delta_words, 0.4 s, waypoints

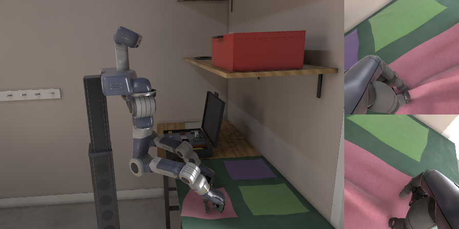R 155 697 1022, -4 99 16, 100 4 3, 26, tips 15 19 126, 15 76 126, 6 44 72, -10 40 63, -21 39 56. L 152 707 1206, -1 99 -17, -100 -1 -2, 0, tips 15 -38 125, 19 -52 126, 6 -45 63, -10 -43 56, -22 -42 51. Base. Camera 721, -1 25 97, 100 4 0

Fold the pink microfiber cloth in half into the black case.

R left 10 up 6 away 1 cw 3 tipright 1 open 11t500492499i500506499m500500503r500500502l500500503 L left 1 down 6 away 1 tipaway 0t501485495i501515494m500500501r499500500l501500501 B500500500
